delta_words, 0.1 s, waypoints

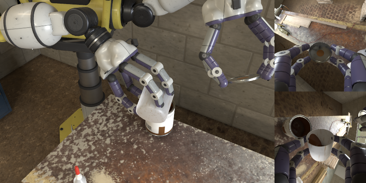R 45 581 646, 66 63 -41, 47 -77 -43, 91, tips 30 -58 235, 29 58 235, -29 58 235, -29 -56 235. L 284 442 593, 20 81 -55, -95 29 8, 84, tips 30 55 234, 29 -55 234, -29 -54 234, -29 55 234. Camera 779, -1 64 77, 100 1 0

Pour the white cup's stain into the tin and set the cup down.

R right 6 up 5 away 4 tipnear 6 ccw 4 tipleft 2 close 15t500509499i500486498m500486498r500514498 L left 1 close 15t499491499i502515498m502512499r502486498
